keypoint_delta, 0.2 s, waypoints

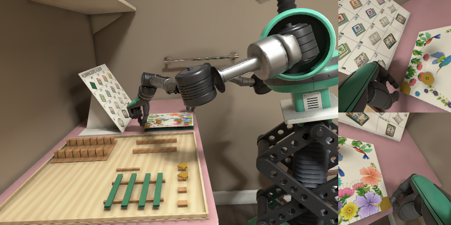R 83 358 1349, -1 100 -1, -68 0 73, 0, tips 8 45 120, 18 50 122, 7 45 63, -10 43 56, -22 42 51. L -136 347 1144, 0 100 1, 67 1 -74, 0, tips 10 -38 123, 16 -57 124, 7 -45 62, -10 -43 56, -22 -42 51. Base. Camera 385, -2 26 97, 100 7 0

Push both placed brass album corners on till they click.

R502500501499501499499501499t507488505i497511504m500499508r500498507l501498506 L502480478513497478505501493t502510501i499491500m500500502r500500503l500500502 B500500500
